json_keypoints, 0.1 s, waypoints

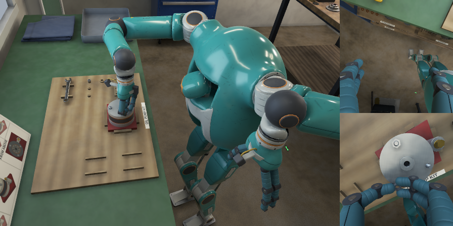R 382 -102 98, 0 0 -100, -66 -75 0, 1, tips 0 -11 129, 12 7 130, -12 7 130. L 233 399 265, 1 0 -100, 0 -100 0, 126, tips 0 75 145, 12 -74 147, -12 -74 147. Base. Camera 602 619 822, -36 -62 -69, -90 43 7
{"right": {"points": [382.0, -102.1, 217.9, 389.0, -94.3, 97.9, 375.3, -109.9, 97.9], "thumb": [0.0, -10.8, 128.6], "index": [11.5, 6.8, 130.3], "middle": [-11.5, 7.3, 130.4]}, "left": {"points": [231.7, 398.5, 385.0, 232.9, 325.8, 264.8, 233.0, 471.9, 265.2], "thumb": [0.0, 75.1, 145.4], "index": [11.5, -74.0, 146.5], "middle": [-11.5, -74.0, 146.5]}, "base": [0.0, 0.0, 0.000]}

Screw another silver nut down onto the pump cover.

{"right": {"points": [382.7, -102.7, 212.9, 389.9, -95.4, 92.9, 376.4, -110.1, 92.9], "thumb": [0.0, -6.7, 126.2], "index": [11.5, 2.3, 128.1], "middle": [-11.5, 2.7, 128.1]}, "left": {"points": [233.7, 398.5, 383.9, 233.8, 325.5, 263.9, 233.7, 471.6, 263.9]}, "base": [0.1, 0.4, 0.000]}
